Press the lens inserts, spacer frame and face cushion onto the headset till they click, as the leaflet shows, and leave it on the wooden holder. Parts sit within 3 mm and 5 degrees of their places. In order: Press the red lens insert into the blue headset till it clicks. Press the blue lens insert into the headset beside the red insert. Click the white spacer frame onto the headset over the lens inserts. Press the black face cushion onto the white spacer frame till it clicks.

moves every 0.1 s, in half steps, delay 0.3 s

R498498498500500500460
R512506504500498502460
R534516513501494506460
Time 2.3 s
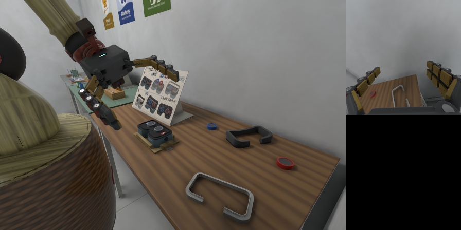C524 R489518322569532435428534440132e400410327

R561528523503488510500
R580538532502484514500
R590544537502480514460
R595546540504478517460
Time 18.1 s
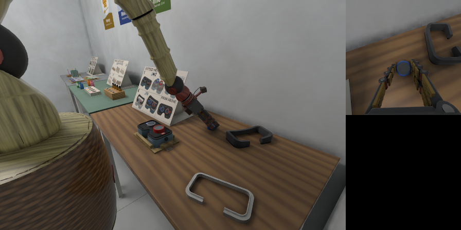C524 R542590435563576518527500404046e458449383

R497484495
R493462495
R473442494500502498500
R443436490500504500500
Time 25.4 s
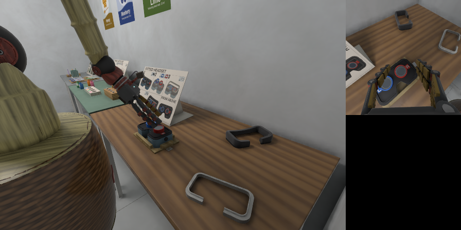C524 R480567405563578499500499400086e421417369

R558506405498522500500
R558510405498522500500
R558510407500522500500
R558514407500522500500
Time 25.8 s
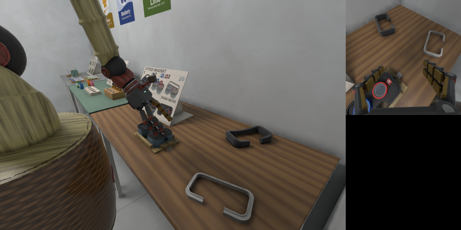C524 R492568386561579489485498401119e427417363

R558514405498520500500
R558518407498520502500
R558522409500522502500
R555526413500522500500
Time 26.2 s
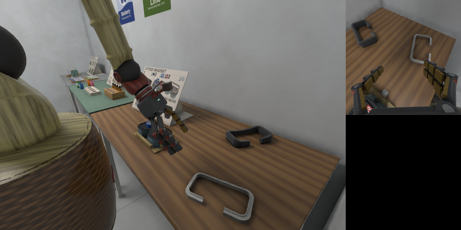C524 R505571367557580481470498405118e434419357

R550530420498520500500
R540532431498516500500
R532534446498514500500
R522532463500512500500
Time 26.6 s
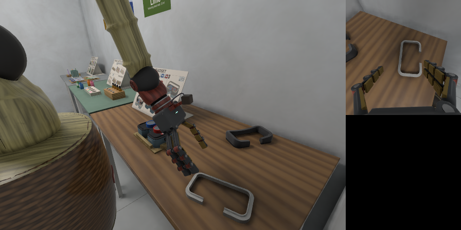C524 R517576349552581473457498410118e444423352

R513528478500508500500
R503516490
R501504496
hold
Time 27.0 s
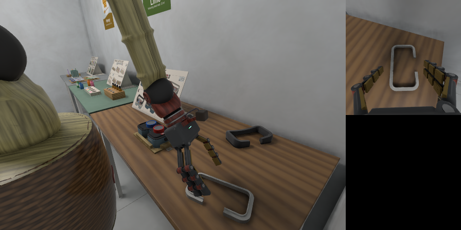C524 R523584339549581468448497414118e453430349

R498498500
R498500500
R500514498498500500500
R500526498
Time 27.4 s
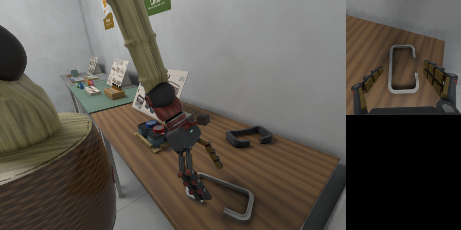C524 R523585338549581467448497415118e454432349

R498530498
R498522500
R498512500
R498506500
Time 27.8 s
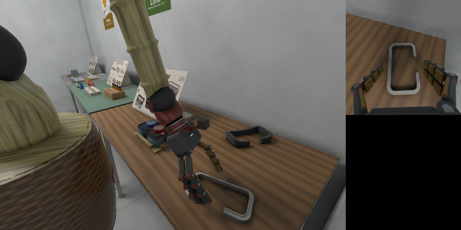C524 R524589338549581466448496415118e456435350

hold
hold
R498498498
hold
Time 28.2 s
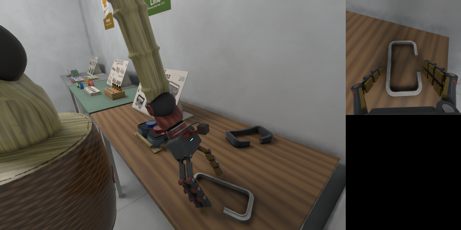C524 R524592338549581467448496415118e457438350

R498498498500500500468
hold
hold
hold
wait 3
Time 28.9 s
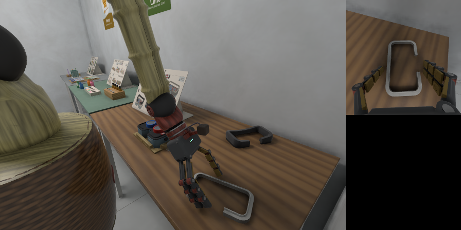C524 R524593338549581467448496415114e458438350

hold
hold
hold
R498494500
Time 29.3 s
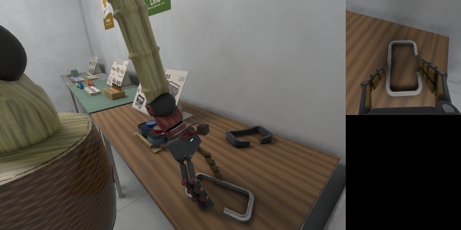C524 R524592338549581467448496415099e458438350

R495474503500502500500
R492450511500504500500
R479434531500506500500
R464432553500508500500
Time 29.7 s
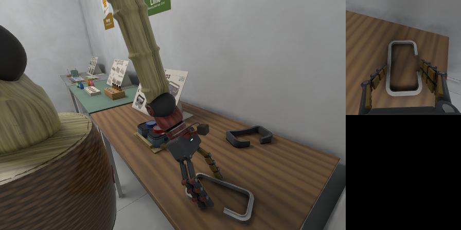C524 R523592338549581466448496415098e457438350

R453440574500510500500
R447448583500512500500
R443458587500512500500
R441464588500512502500
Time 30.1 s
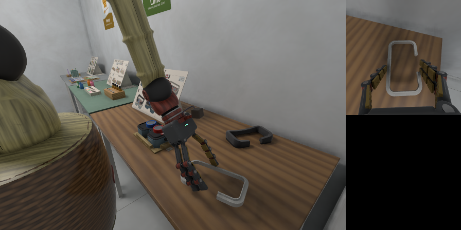C524 R519581344548581465445497417098e452428354

R440470590500510502500
R442474591502510502500
R440478590502512502500
R440480592502512500500
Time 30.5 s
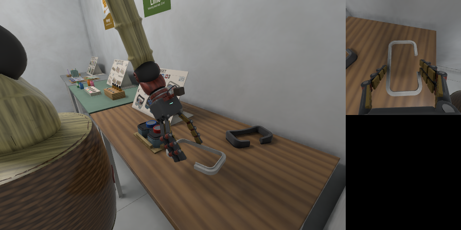C524 R506572365545580460437496422098e444419367

R438484594500512500500
R438488592500512502500
R438492592502510502500
R440496592502510502500
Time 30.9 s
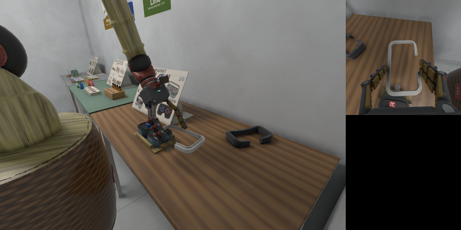C524 R495568381542580458432497427098e439418375

R440502590502512500500
R443506587502512500500
R451512574502508502500
R461518559502506502500
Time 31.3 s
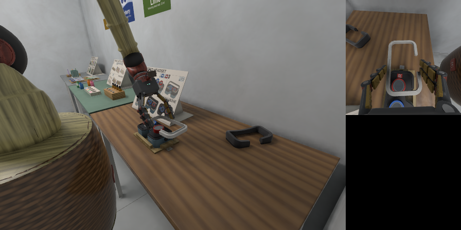C524 R483567401538580454427496432098e434420387

R474524537502506500500
R485526522502504500500
R491516509502502500500
R496504501
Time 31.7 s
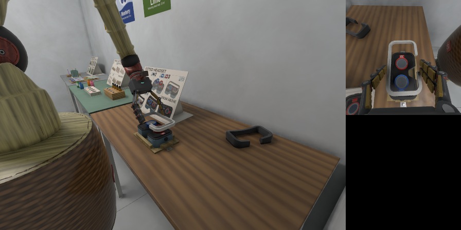C524 R472569416535580452422496437098e430425397

hold
hold
R498504498502502502500
R496512497
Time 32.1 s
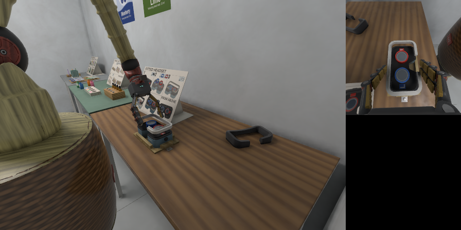C524 R470573420534581452421497439098e430428401

R497518495
R497518495
R498514498
R498510498
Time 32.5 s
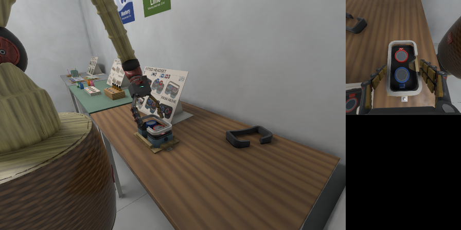C524 R470575420533581452420496440098e430429402

R500508498
R501510496
R501514494
R501520492
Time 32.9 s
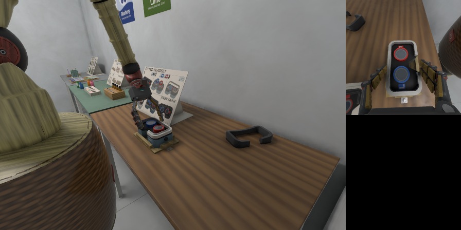C524 R470579420533581452420496440098e431431403

hold
R501516492
R499506494
R499496496
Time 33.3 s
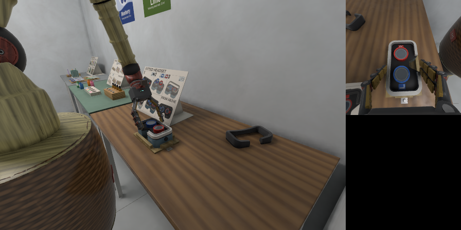C524 R470579420533581452421496439099e431432404

R499492496
R499490496
hold
hold
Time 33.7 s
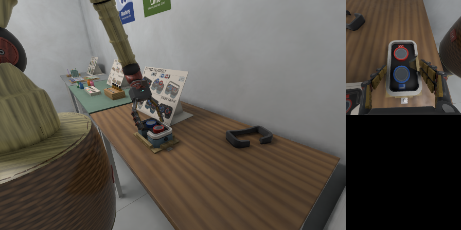C524 R470579420533581452421496439098e431432404

hold
hold
R498496498498500500523
hold
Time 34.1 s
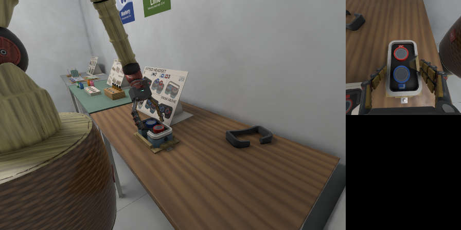C524 R470579420533582453421496439098e431431403

R498496498
R498496498
hold
R498492498
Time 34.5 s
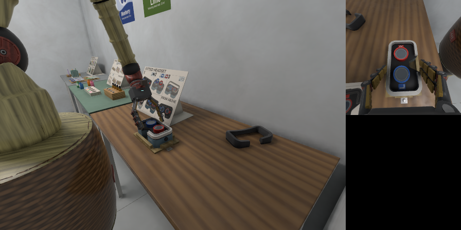C524 R470579420533582452421496439098e431431403

R500472498
R508452497500496500500
R544452492500486500500
R581468484498474498500
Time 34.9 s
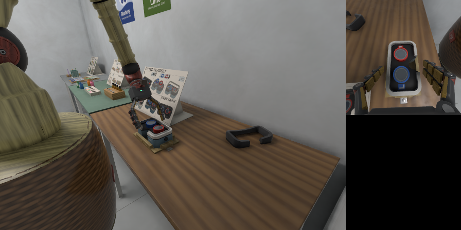C524 R470578419533581452421496439119e431431403

R606484481498468498500
R612494482500464498500
R612498482501464496500
R612498480501464494500
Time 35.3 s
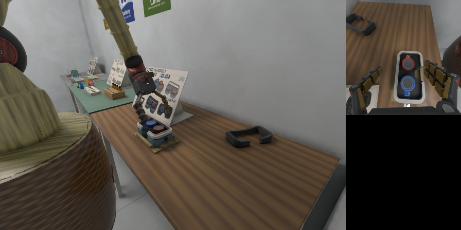C524 R481570418539581456429496430121e433426398

R612500480501464494500
R612502482501462496500
R612502482501462496500
R612502482501464494500
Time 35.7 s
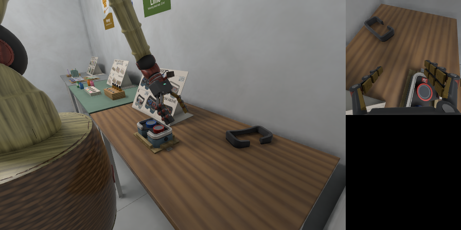C524 R508570414551580469451497413121e444425390

R610504482503464494500
R612506482503464496500
R610508480503462496500
R610510482503462496500
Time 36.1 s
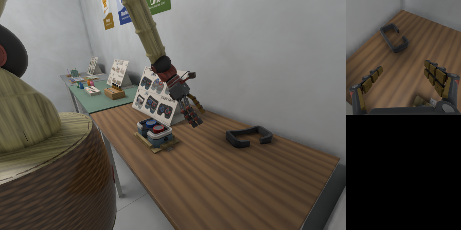C524 R528571411558579481472497404121e451427384

R606514481503464496500e556538464
R602516482503468496500
R587518484503472496500
R568520488503476496500
